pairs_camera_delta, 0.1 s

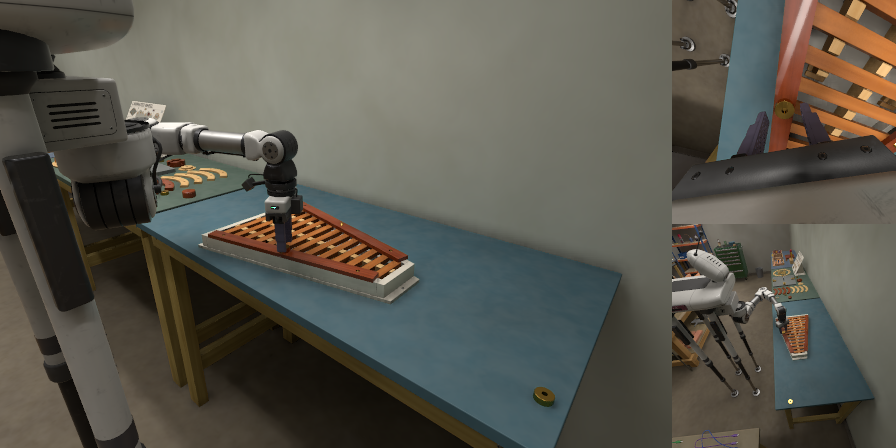R -121 42 906, 0 92 39, 14 -39 91, 45. Base. Camera 468, -1 -92 -39

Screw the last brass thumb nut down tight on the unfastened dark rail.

position x=+26 y=-7 z=-30 rotation rx=+0.0 ry=-6.9 rz=-3.1
